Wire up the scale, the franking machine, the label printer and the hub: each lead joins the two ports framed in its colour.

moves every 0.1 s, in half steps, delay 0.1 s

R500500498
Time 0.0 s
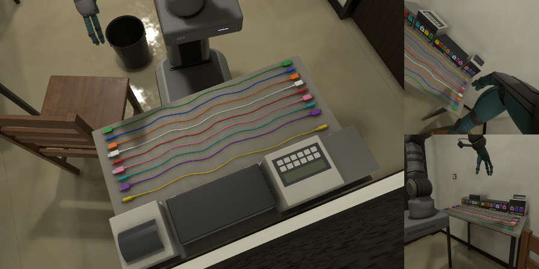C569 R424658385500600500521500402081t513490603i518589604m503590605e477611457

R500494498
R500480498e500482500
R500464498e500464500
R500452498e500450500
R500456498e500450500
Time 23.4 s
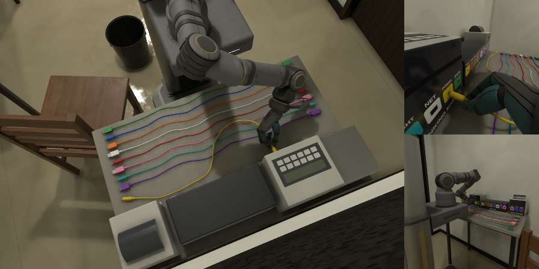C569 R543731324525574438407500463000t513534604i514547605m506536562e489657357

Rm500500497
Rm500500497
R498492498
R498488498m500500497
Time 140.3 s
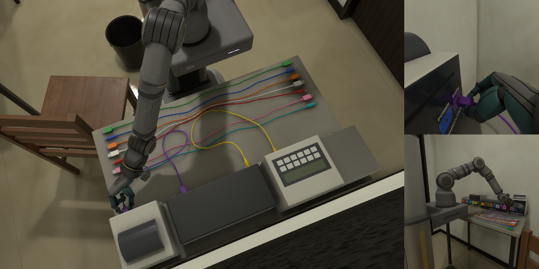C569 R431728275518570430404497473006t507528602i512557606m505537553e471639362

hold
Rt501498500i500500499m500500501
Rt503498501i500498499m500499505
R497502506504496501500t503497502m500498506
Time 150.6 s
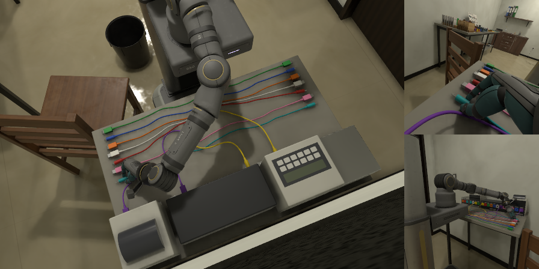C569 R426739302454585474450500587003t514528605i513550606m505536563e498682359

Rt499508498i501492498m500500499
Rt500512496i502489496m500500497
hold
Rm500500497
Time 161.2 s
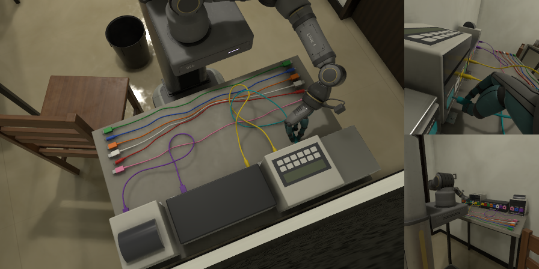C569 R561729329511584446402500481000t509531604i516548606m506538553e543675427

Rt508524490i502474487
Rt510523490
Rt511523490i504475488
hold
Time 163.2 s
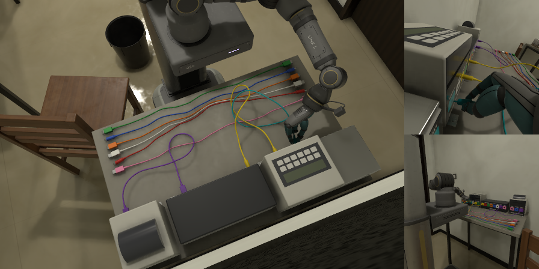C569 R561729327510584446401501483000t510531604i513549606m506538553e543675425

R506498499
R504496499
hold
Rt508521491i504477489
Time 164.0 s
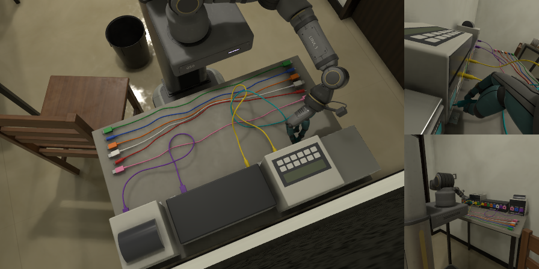C569 R562729328509584446401501484000t508531604i515549606m506538553e543675425

Rt506518493i502480491
Rt507516494i503482493
Rt506512496i502486495
hold
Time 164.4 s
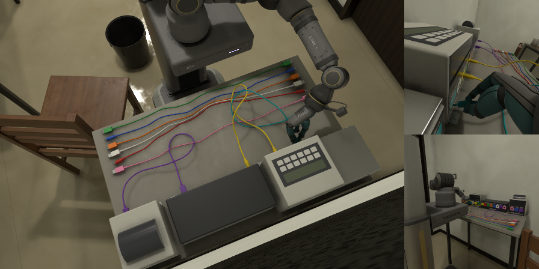C569 R562729327509584446401501484000t507531604i513548606m506538553e543675425

hold
R498498502500498500500
R495498507500494500500
R492496515498486500500
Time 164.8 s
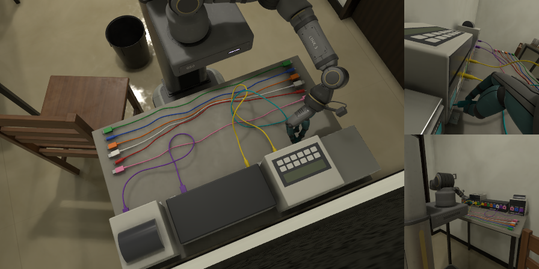C569 R561729328510584446402501482000t508530604i513548606m506538553e543675426

R489496521496478499500e492500557
R488496525494468497500e488498569
R491496523494462497500
R495498520494458497500
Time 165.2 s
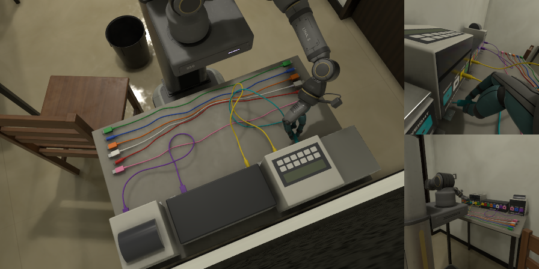C569 R560728331518582447405501469000t509530604i513548606m506538553e542675434

R500500514494458499500
R503502510494458499500
R505502507494456497500
R505504507496456497500t503513496
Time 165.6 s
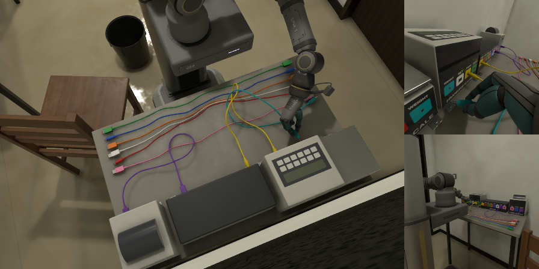C569 R561728334535580451418500442000t509530604i513548606m506538553e539669444

R505504509497456495500
R503504507497458495500
R501504506497458495500
R501504506496458497500t504516495i503484494
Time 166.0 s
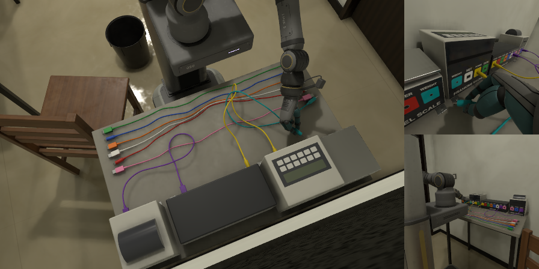C569 R562729336547578460434501425000t509530604i513548606m506538553e539660444

R503502507494456497500t504515495i503485494
R509498507495456493500t504517494i503483493
R513498506495456491500t504519493i503481492
R513512506497462492500t504521492i503479491
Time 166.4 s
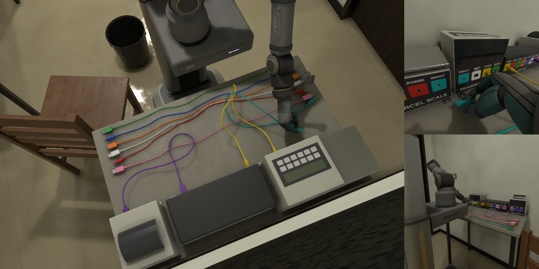C569 R563730338558576471456499410000t508530604i513548606m506538553e536637426

R507530505499472494500t506523491i505477489
R502540502500484498500t507525489i505475487
R500536500t508522491i504478489
R498522500502498500500t508515495i503485494
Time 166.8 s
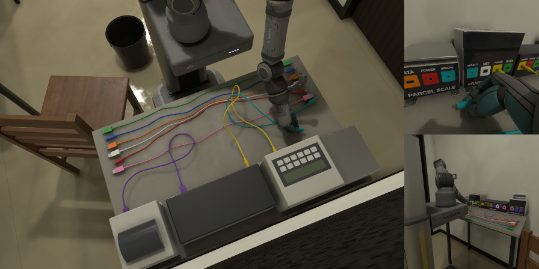C569 R565736339564575480471499404000t504531604i514546605m506538553e534635413

Rt509512497i502489496
Rt509512497i500489496
hold
hold
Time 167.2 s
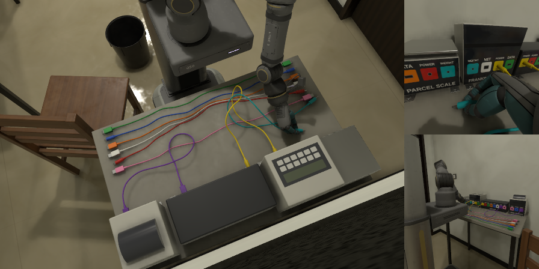C569 R565737339564575481471500404000t506531604i515547606m506538553e535636412

R500500498
R500504498
R498510498
R498512500
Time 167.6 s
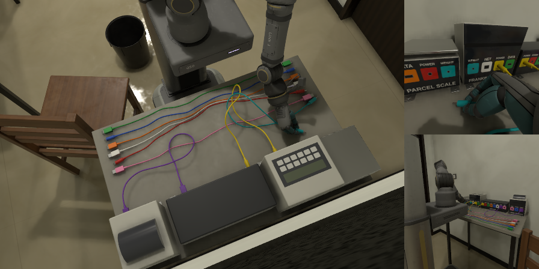C569 R565738339564575481471500404001t509529605i513548606m506538553e535636412

R498514500
R498514500
R498498498t503515495i503486494
Rt501516494i503484493
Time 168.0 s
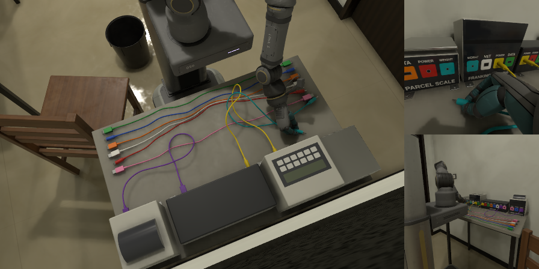C569 R565739339564574481471500404001t512530605i514548606m506538553e536637411

hold
Ri502484494
hold
R500500500
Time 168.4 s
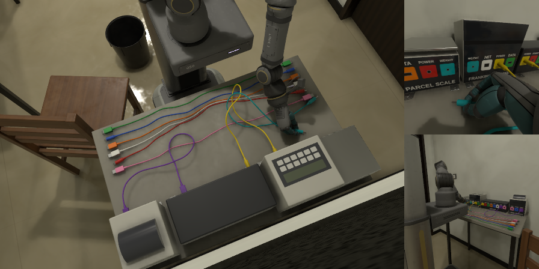C569 R565738339564575481471500404000t508530604i516548606m506538553e535637411

Rt504513496i500487495
Rt503508498i499491497
R498500500500498498500t501502500i500498500
R498498498t500499500i501500500
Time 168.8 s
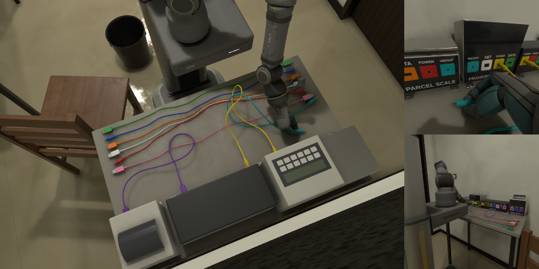C569 R565738339564575481471500404001t508530604i515549607m506538553e535637411

R498488498t500499500i501501500
R496478499t500498499i500501499
R485474504t500498499i500502499
R475474506t501495500i499506499m500499502
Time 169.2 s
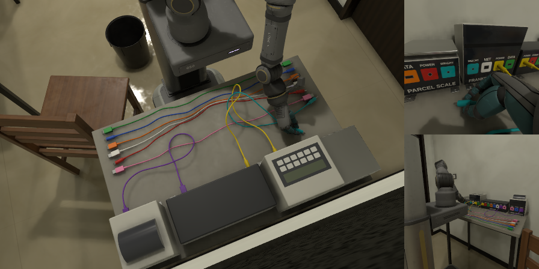C569 R564735339564574481471500404004t508527604i516550606m506538553e534634411

R462476509t503496500i498505499m500499506
R460476510t504498501i498503500m500499507
R464480509i498500500
R475486506t502501500m500500504
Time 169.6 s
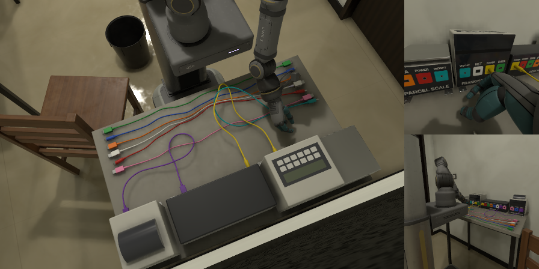C569 R558731341564574481471500404009t511524605i514555605m506536559e530629411

R486492502i499499500m500500502
Rm500500502
hold
hold
R495484503500504500500
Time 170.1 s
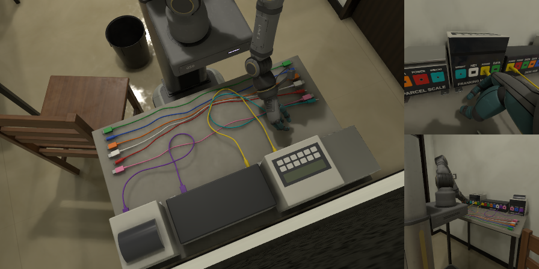C569 R556731341564574481471500404007t512525604i513554606m506536562e529628411

R490468511500508502500
R481454521501516504500
R473454531501522506500e473466573
R466468538503530507500e483482589
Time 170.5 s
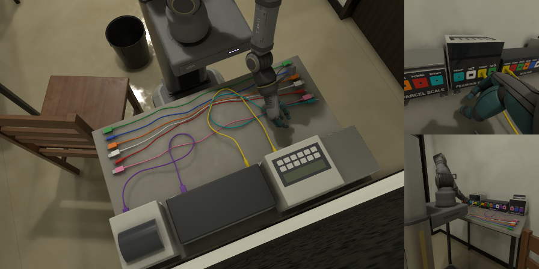C569 R555726343563575478467500406007t512525604i513554606m506536562e527624415

R462486543503534508500t500499500
R460502543505536509500
R460510543505536509500
R462518541505532507500e508558610
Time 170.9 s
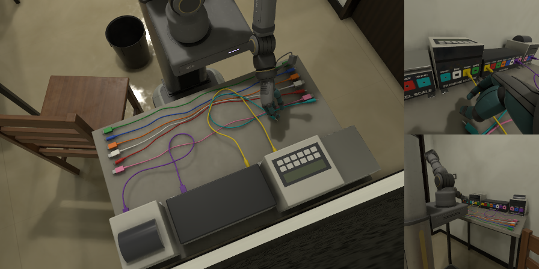C569 R547723351552579467447500415008t512524604i513554606m506536562e525625437

R468524540503528505500e502530559
R473528534503524505500e499502506
R474530527503520505500
R482520516504514503500
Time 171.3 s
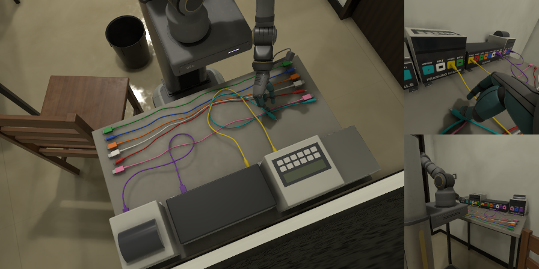C569 R542726357545581462435500424008t512524604i513554606m506536562e525629444

R489510506
hold
hold
hold
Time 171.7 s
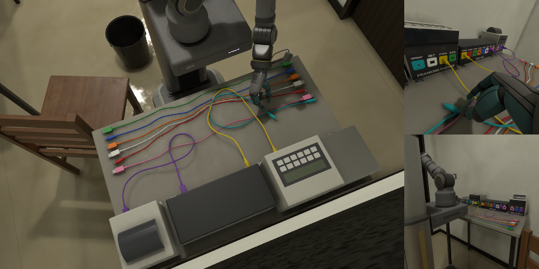C569 R540729360542582460431500428008t512524604i513554606m506536562e526628442

R507510491
R517520482500498502500
R524530473502496502500
R528536472
R521538479502496500500
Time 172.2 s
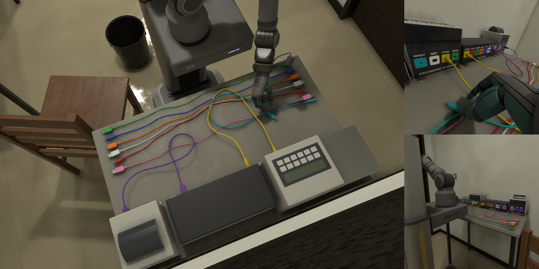C569 R543733357541582461432500427008t512524604i513554606m506536562e531634440

R512536486
R503528494
R500518498
hold
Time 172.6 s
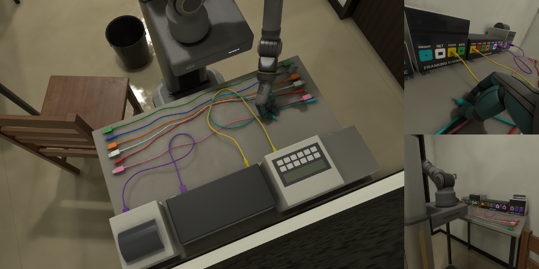C569 R546738355542583462433500426008t512524604i513554606m506536562e534639441

Rt499502500i500497500
Rt499503500i500494500
Rt499503500
Rt499504500i501494500
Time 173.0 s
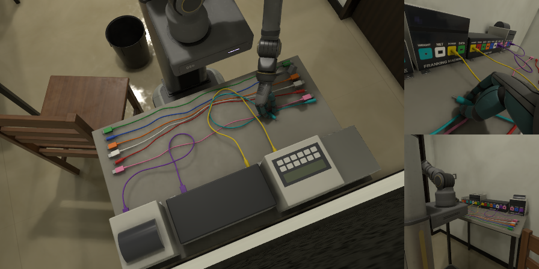C569 R545739355542582462433500426005t514525604i513551606m506536562e534640441

Ri500500499
Rt499501500i501497499
R499506496t499506499i501493498m500500499
Rt499509497i501489497m500500497
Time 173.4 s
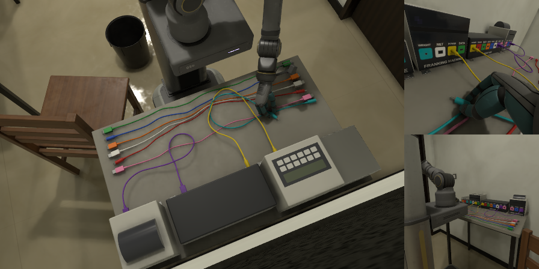C569 R545739355542582462433500426004t514526605i513549605m506536562e534640441

Ri501491497
Rm500500497
Rm500500497
Rt499509498
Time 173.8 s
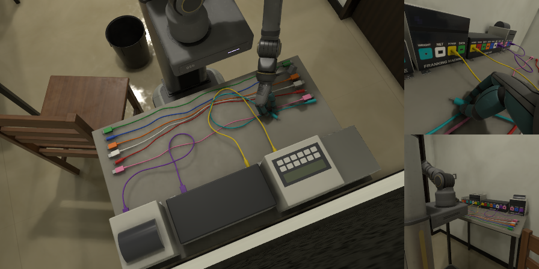C569 R545739355542582462433500426002t515526604i514545605m506536559e534641441

Rm500500497
hold
R499504496
R498500498m500500498
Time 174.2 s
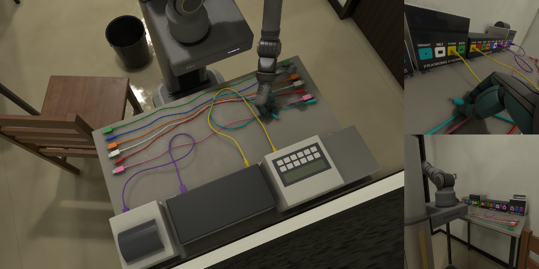C569 R545739355542582462433500426002t515526605i514545605m506536555e534641441

R501496496
R507494491
R516492484m500501499
R519496479
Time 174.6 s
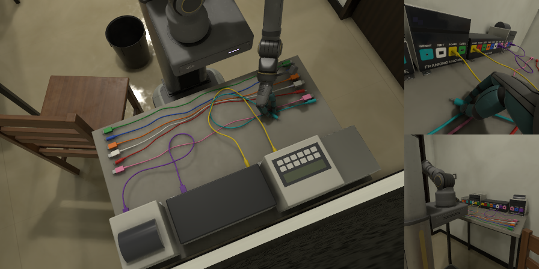C569 R547738354542583462433500426001t513527605i514545605m506537554e534639439

R519500479t500506498i501495498
R512506486t500504499i501496499m500500501
R507510493m500500502
R500510498m500500503
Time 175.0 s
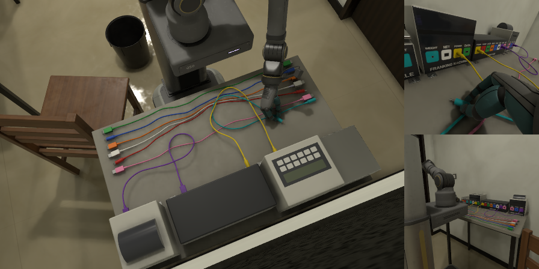C569 R549739351542583462433500426002t513527604i514546605m506537554e535638435

hold
hold
Rt499507498i501494498
Ri501493498m500500499
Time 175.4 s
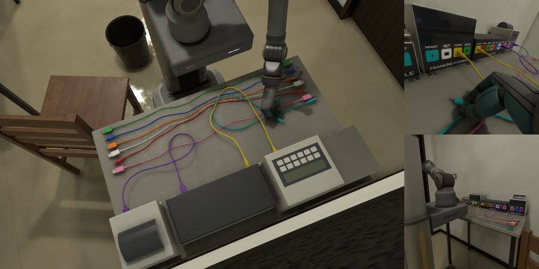C569 R549739351542582462433500426003t514526605i514546605m506537556e535639435

Rt499509498i501492497
Ri501491497m500500498
Rm500500498e500492484
R500502498500498500500t499509497m500500498e499488478
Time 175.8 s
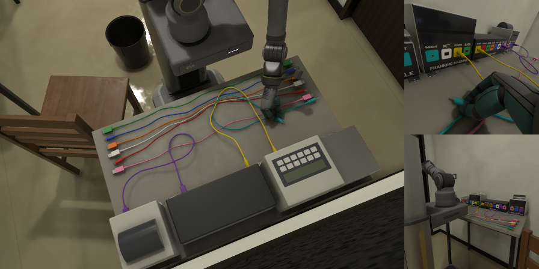C569 R549739351542582462433500426002t514527605i514546606m506537554e535639435

R500494498500496500500
R500484498500492500500
R504468499498482498500
R506458501498474498500e482488538
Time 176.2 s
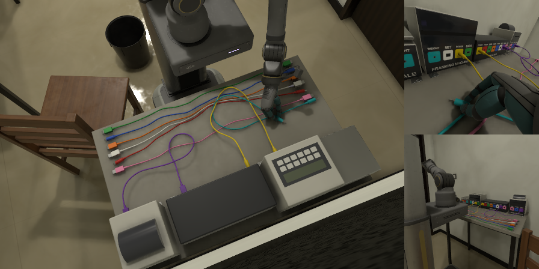C569 R550738351543582463435500424002t513527604i514546606m506537553e535637433

R511458508498466498500
R518466513499460496500
R530480516499456494500
R537488522497452493500
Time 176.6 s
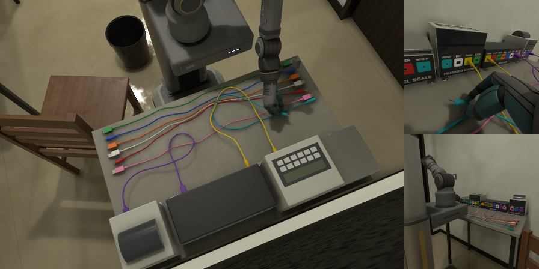C569 R553731353552581473455500411001t513527604i514545606m506537553e529628431

R541494524499452494500
R539496524499452494500
R539496524501454494500
R539498524501454494500
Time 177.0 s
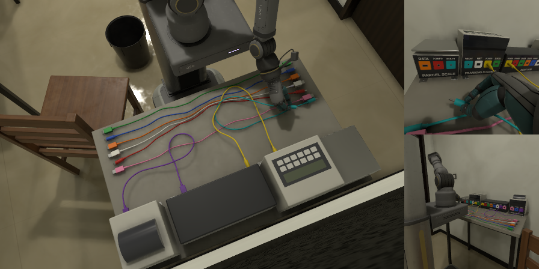C569 R560730358560579487479500402001t513527604i514545606m506537553e527624424

R537496524501454494500e497496467
R537496522501454494500e499500467
R537496522501454494500
R537500522501454494500
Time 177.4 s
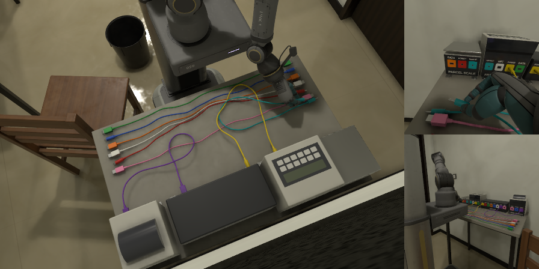C569 R567729362564577504506500400001t513528604i514545606m506537553e526623417

R538510520501458494500
R534522517501464496500
R527528512501474496500
R517526507502484498500
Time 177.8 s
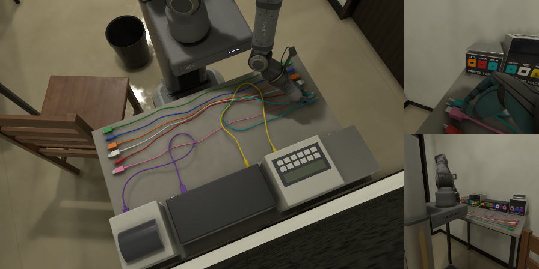C569 R574731366563575520531499405001t513528604i514545606m506537553e528625411

hold
R502506500
Rt500505499i500495498
Rt500504499m500500502
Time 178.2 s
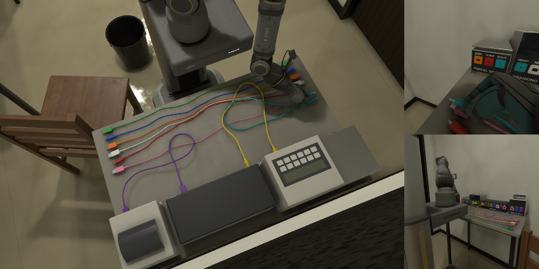C569 R575734367562575524535500406001t513527604i514545605m506537553e530629409

hold
Rt500505499i501496499m500500503
R498502502
R497506506500502500500
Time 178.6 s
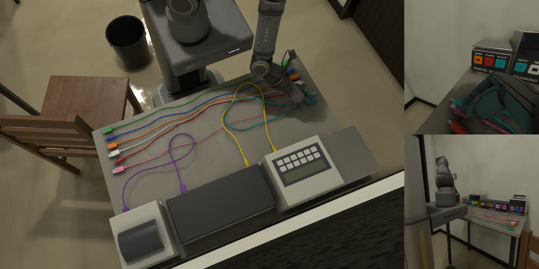C569 R575734367562575523535500406002t513527604i514546606m506537556e530629409

R497510506
R497510504500502500500
R498512502
R498516500
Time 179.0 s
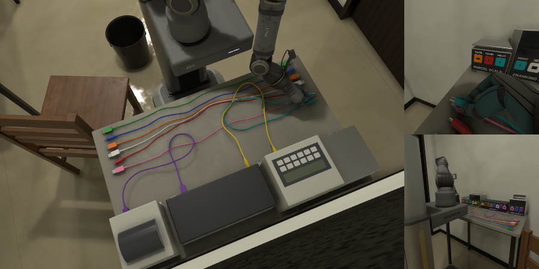C569 R575735368563574523534500406001t514527604i514546606m506537557e531630410

hold
R498512500
Rt498506498i501493498
Rt498507498
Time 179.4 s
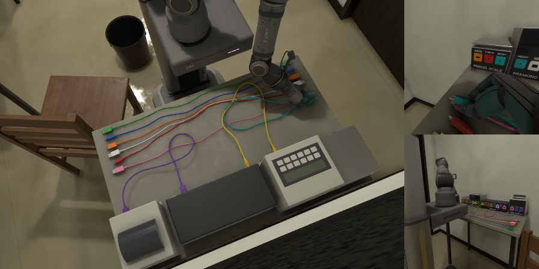C569 R575737368563574522534500406003t514526605i514546606m506537557e531631409

hold
Rt498508498m500500499
R498498500500502500500t499515495i502486494
R499486496500508500500t500524491i503478489
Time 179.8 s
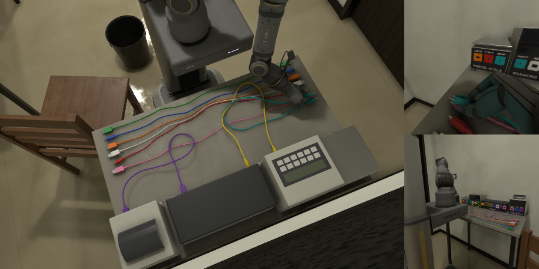C569 R575737368563574522533500406002t514526605i515546606m506537556e531631409

R499466494500514500500t501527488i503474485m500500498e482472524
R497448490498522500500t503523491i502479489
R494438487498530502500t504515495i501487494m500500498
R490436482500538502500t505513496i501489495
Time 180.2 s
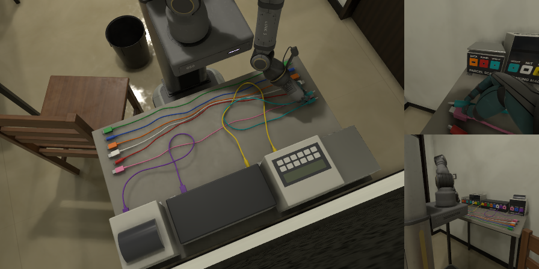C569 R575729366565575514522499402002t510527604i514545605m506537554e527625414

R487448480502544500500i502488495
R483464477502546500500i502487495
R479482475500548500500t503515495i503485494
R478494471500548502500t502513496i503487495m500500499
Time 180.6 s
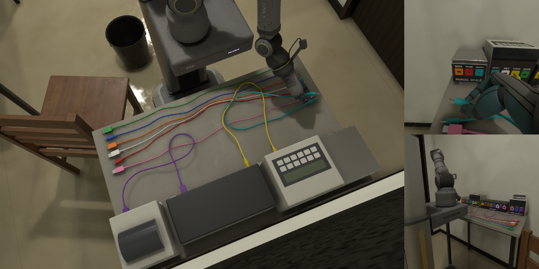C569 R572722362566575496495500400002t513527604i514546606m506537553e522619422

R478500469500548502500t501514496i502485494e520526557
R479502467500546502500t502516495i500484493e525536564
R477502466500548502500t502514496i500485494e528548573
R477502466500548502500t503518494i503483493e530564587
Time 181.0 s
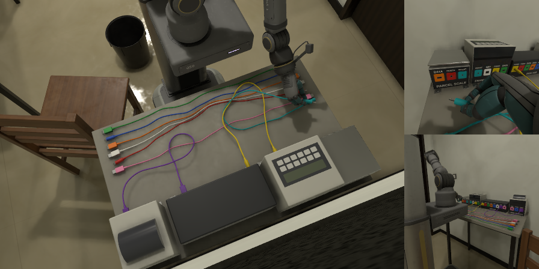C569 R569722357562576480470500405002t512527605i513546606m506537553e525623429

R480502471500544500500t503520492i504480491e527566577
R488500474498538498500t503523491i504478489e518536529
R485502476500536498500t503521492i504479490e508498473
R480502471500540500500t502513496i502486495m500501500
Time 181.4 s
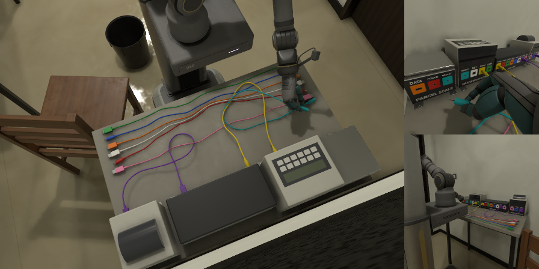C569 R565722351555575463445499417001t512527605i514546606m506537552e530632439

R476502468502544502500i502487495
R478502469502548502500
R481504467502548500500
R483510461502548500500
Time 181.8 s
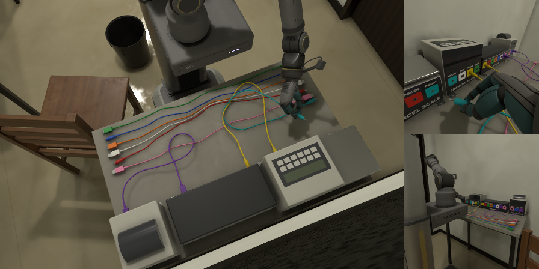C569 R561723345542576450424499435002t512527605i514546606m506538552e531628426

R486514454502546500500
R491520450502540500500
R495522451500534500500
R498520459500524500500
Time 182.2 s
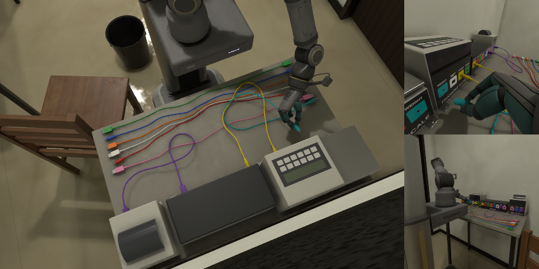C569 R559726337528576442410500457002t512527605i514546606m506538552e534634416

R498516469500516500500
R499508482
hold
hold
